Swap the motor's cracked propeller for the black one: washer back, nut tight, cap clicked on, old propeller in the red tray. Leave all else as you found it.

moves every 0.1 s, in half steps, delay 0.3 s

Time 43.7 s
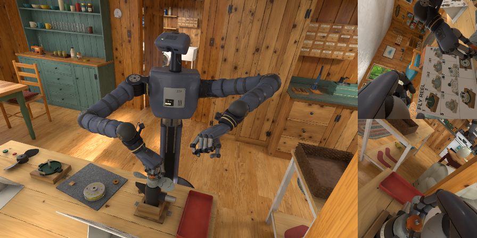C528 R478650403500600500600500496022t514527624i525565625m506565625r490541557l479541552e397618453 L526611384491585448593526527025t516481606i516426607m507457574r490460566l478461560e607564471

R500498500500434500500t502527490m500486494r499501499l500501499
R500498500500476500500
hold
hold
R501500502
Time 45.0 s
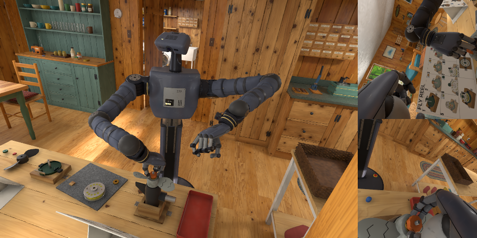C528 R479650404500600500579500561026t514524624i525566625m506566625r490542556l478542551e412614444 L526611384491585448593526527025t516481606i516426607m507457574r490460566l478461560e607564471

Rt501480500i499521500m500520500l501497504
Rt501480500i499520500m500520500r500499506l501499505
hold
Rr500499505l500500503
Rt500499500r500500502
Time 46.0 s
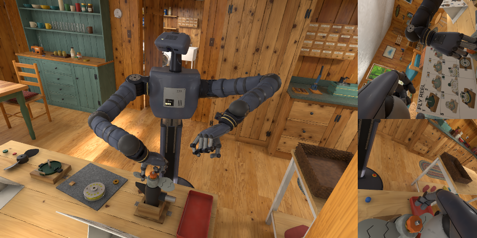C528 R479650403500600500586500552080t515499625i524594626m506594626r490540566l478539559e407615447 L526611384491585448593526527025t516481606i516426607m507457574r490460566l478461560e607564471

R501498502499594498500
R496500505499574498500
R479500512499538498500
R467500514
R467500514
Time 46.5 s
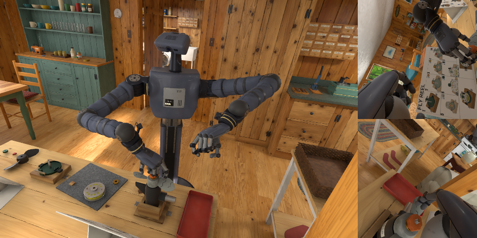C528 R478650404500600500595500469080t515499625i524594625m506594626r490540566l479539559e391616456 L526611384491585448593526527025t516481606i516426607m507457574r490460566l478461560e607564471

R477500520
R493498529
R497500536i499498500
R491500537m502493500e483490514
R479500528m502489500
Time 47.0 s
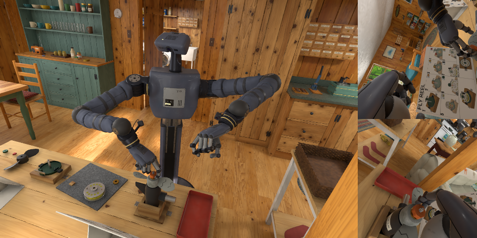C528 R471650408501600499591499459083t515499625i524596625m505599625r490540566l479539559e384616462 L526611384491585448593526527025t516481606i516426607m507457574r490460566l478461560e607564471

R469500510m500487500 L495498503
R465500490m498487500
R464500472m497488500
R470500459
R483502452m497501501
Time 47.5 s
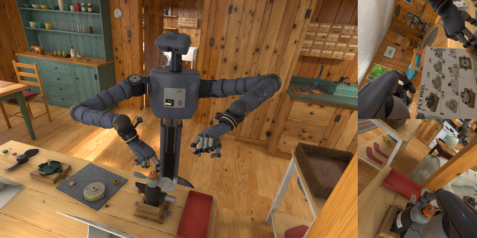C528 R468650414500600499592499460081t515499625i524594625m510596625r490540566l479539559e379614466 L526611384491585448593526527025t516481606i516426607m507457574r490460566l478461560e607564471

R501502456m497503501 L503502496
R513500463i499506500m499505501
R523500476i499509499m500506500
R532500491i500512499 L504500500
R537500509i502512498m501503500
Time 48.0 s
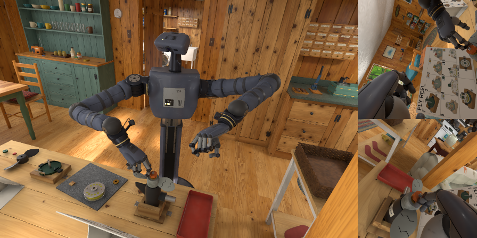C528 R462650405501600500591499460073t515499625i523586626m505588625r490540566l479539559e382614464 L525611384491585448593526527025t516481606i516426607m507457574r490460566l478461560e607564470

R538498527i503511498
R531498540i503506499 L502498503
R518498545i503499500
R504500544i502496501 L497498502
R489502538i501494501m501494500
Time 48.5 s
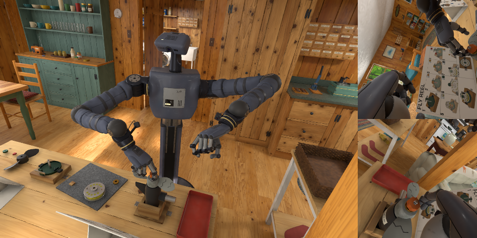C528 R470650405500600500591499459083t515500625i522601624m506594626r490540566l479539559e385615461 L526611383491585448593526527025t516481606i516426607m507457574r490460566l478461560e607564471

R478500526i500495501m501490500
R469500510m500488500
R465500490m499487500 L497500502
R464500472m497488500
R470500459m495493500
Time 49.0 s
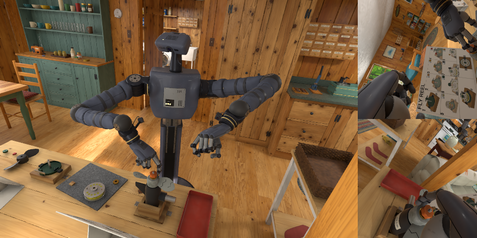C528 R470650414501600499592499460084t515499625i524595625m509601625r490540566l479539559e380615465 L526611384491585448593526527025t516481606i516426607m507457574r490460566l478461560e607564471

R482502451m495499500
R498504455m497503501
R513500463i498506499m499505501 L506500499
R526500476i499509499m501506501e521494477
R533500493i500511499 L504500500
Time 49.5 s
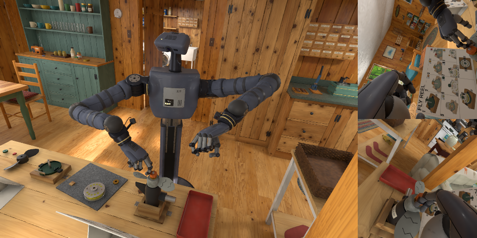C528 R462650407501600500592499460073t515499625i525588626m506587625r490540566l479539559e381615465 L525611384491585448593526527025t516481606i516426607m507457574r490460566l478461560e607564470

R537498509i502512499m501503500
R538498527i503511498
R531498540i503506499
R516498546i503499500
R501498543i502496501 L497498504
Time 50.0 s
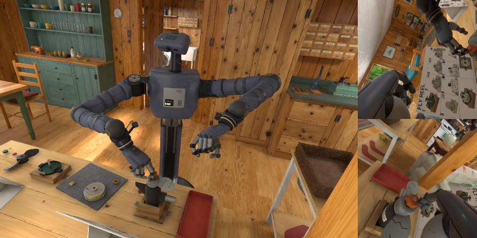C528 R468650403500600500591499458081t515500625i520598625m506594626r490540566l479539559e385614461 L526611383491585448593526527025t516481606i516426607m507457574r490460566l478461560e607564471

R491502537i501494501m502493500 L496500500
R480500525m502489500
R469500510m500487500 L497498502
R464500493m498487500
R465500474m497488500
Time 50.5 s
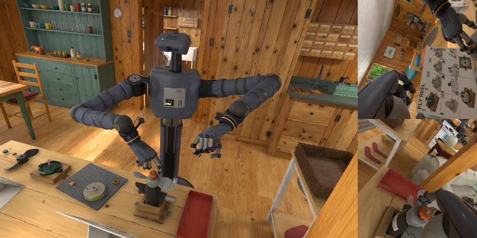C528 R471650413500600499591499460085t515499625i524596625m507603625r490540566l479539559e381615464 L526611384491585448593526527025t516481606i516426607m507457574r490460566l478461560e607564471

R469500458m497494500
R482502451m497500500
R499502457i499501500m497503501
R514500464i498506499m498505501 L506502499
R526500476i498508499m500506501
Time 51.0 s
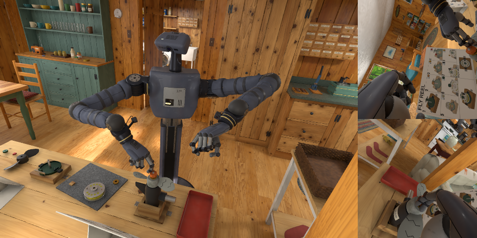C528 R463649409501600500592499460074t515499625i525591626m507587625r490540566l479539559e380614466 L525611384491585448593526527025t516481606i516426607m507457574r490460566l478461560e607564470

R534500490i500511498m501505500 L504500500
R537500509i502512498
R538498527i502511498
R531498540i504507499
R518498545i505500500
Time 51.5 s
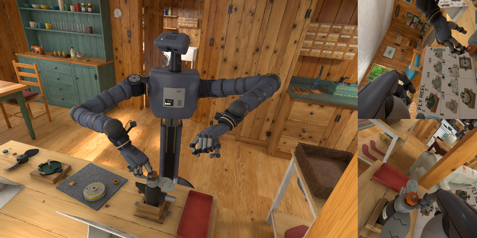C528 R466650402500600500591499459078t515500625i520591626m506594626r490540566l479539559e384615461 L526611383491585448593526527025t516481606i516426607m507457574r490460566l478461560e607564471

R501498543i502496501 L496498505
R489500538i500494501m502494500
R480500525i499495501m501490500 L496500500
R468500509m500487500e480490518
R464500493m498487500e483488514
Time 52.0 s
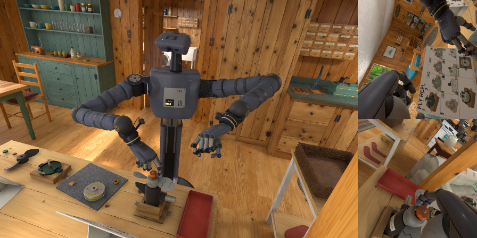C528 R472649412500600499591499459086t515499625i525599624m506603625r490540566l479539559e382615463 L526611384491585448593526527025t516481606i516426607m507457574r490460566l478461560e607564471

R465500474i500499500m497487500
R469500458m496490500
R479502450 L499502494
R498504455m497503501
R512500461i499506500m498505501 L506500499
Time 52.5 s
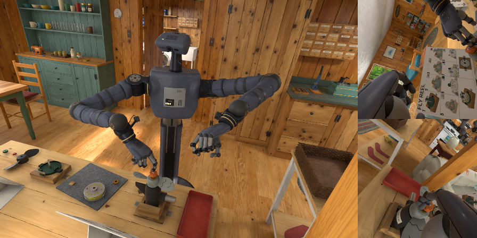C528 R464649412501600499592499461076t515499625i524594625m509586624r490540566l479539559e379613466 L526610385491585448593526527025t516481606i516426607m507457574r490460566l478461560e607564470

R525498475i499509500m499507501
R533498493i500511499m501505500
R537500509i501510498m501503500
R535500526i502507498
R532498528i503500500
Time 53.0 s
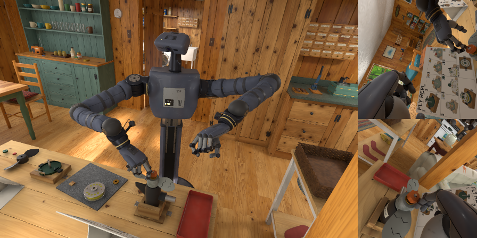C528 R465649402501600500591499459077t515500625i521591626m505592626r490540566l479539559e384614461 L526611384491585448593526527025t516481606i516426607m507457574r490460566l478461560e607564471

R530498508i503497501 L497498504
R533500489i501496501
R534500483i500496501 L498502497
R527500487
Ri500498500
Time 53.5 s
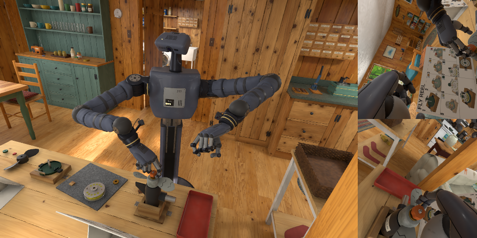C528 R474649406500600500591500459082t515499625i524599625m506594625r490540566l479539559e388615458 L526610384491585448593526527025t516481606i516426607m507457574r490460566l478461560e607564471

R501498502500500500500
L499498503
R500500500
Rt500504500i500495500m500495500
hold
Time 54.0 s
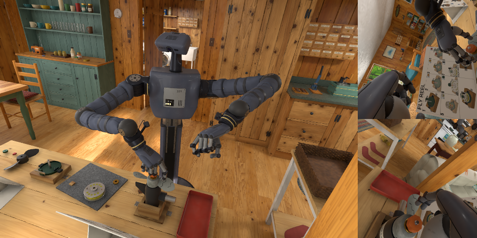C528 R478649403500600500591500460080t515499625i524594625m506594625r490540566l479539559e391615456 L526611384491585448593526527025t516481606i516426607m507457574r490460566l478461560e607564471

Rt500504500i500494500m500495500
Rt500504500i500494500m500495500
Rt500504500i500494500m500495500
Rt500504500i500494500m500495500
Rt500504500i500495500m500495500
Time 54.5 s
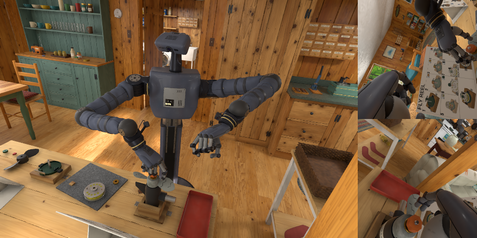C528 R478649403500600500591500459070t515504625i524588625m506589626r490540566l479539559e391615456 L526611384491585448593526527025t516481606i516426607m507457574r490460566l478461560e607564471

Rt500504500i500495500m500495500
Rt500504500i500495500m500495500
Rt500504500i500495500m500495500
Rt500504500i500495500m500495500
Rt500504500i500495500m500495500
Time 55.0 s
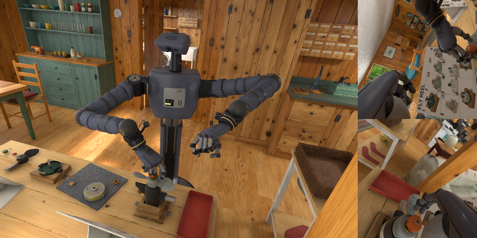C528 R478649403500600500591500460055t515510625i524579625m506581626r490540566l479539559e391615456 L526611384491585448593526527025t516481606i516426607m507457574r490460566l478461560e607564471

Rt500504500i500495500m500494500
Rt500505500i500495500m500495500
Rt500505500i500495500m500494500
Rt500505500i500495500m500494500
Rt500505500i500495500m500494500
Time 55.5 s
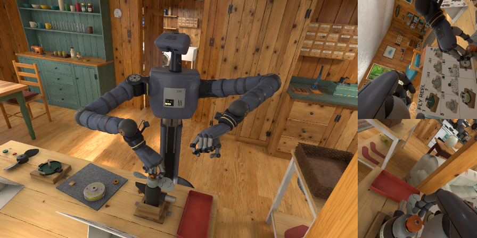C528 R478649403500600500591500459041t515516625i524571625m506572626r490540566l479539559e391615456 L526611384491585448593526527025t516481606i516426607m507457574r490460566l478461560e607564471

Rt500505500i500495500m500494500
Rt500506500i499500500m500500499
Rt500506500
Rt500504499i499496499m500496498
Rt500509498i499491498m500491498r500500498l500500498
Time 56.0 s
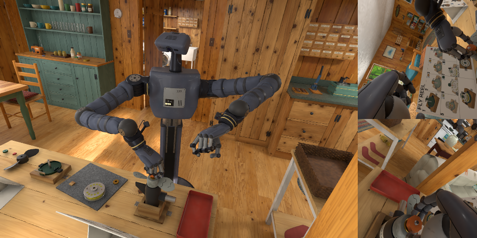C528 R479649403500600500591500460028t515523625i524565626m506566626r490540566l479539559e391615455 L526611384491585448593526527025t516481606i516426607m507457574r490460566l478461560e607564471

Rt501515496i499488497m500488497r500500497
Rt501516495r500500497l501500497
R498500501500486500500t501517495r500500497
R498500501500458500500m499490496r500500497l501501498
R498500501500436500500r500500497l500500498
